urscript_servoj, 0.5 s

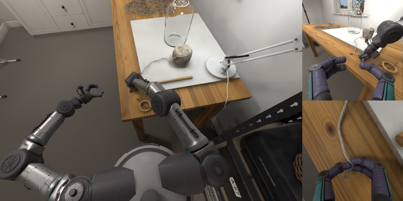R joints 100 -16 26 39 -37 -45 157, 491 6 755, 36 6 -93, -43 -88 -22, 0, tips 0 -7 85, 8 3 85, -8 2 86. L joints 73 65 99 100 -29 -17 19, 444 161 883, 63 -75 -19, -77 -64 0, 21, tips 0 17 84, 8 -15 85, -8 -15 85. Torso joints 192. Camera 44 -12 1412, 47 -9 -88, -19 -98 0
servoj([1.7466, -0.2849, 0.4523, 0.6746, -0.6436, -0.7875, 2.7431]) # right
rq_move(255) # right
set_thumb([0.000, -0.007, 0.085]) # right
set_index([0.008, 0.003, 0.085]) # right
set_middle([-0.008, 0.002, 0.086]) # right
servoj([1.2686, 1.1409, 1.7293, 1.7374, -0.5108, -0.2951, 0.3309]) # left
rq_move(192) # left
set_thumb([0.000, 0.017, 0.084]) # left
set_index([0.008, -0.015, 0.085]) # left
set_middle([-0.008, -0.015, 0.085]) # left
set_torso([0.192])

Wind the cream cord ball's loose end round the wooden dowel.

rq_move(175) # right
set_thumb([0.000, -0.019, 0.084]) # right
set_index([0.008, 0.019, 0.085]) # right
set_middle([-0.008, 0.019, 0.085]) # right
rq_move(191) # left
set_thumb([0.000, 0.017, 0.085]) # left
set_middle([-0.008, -0.015, 0.084]) # left
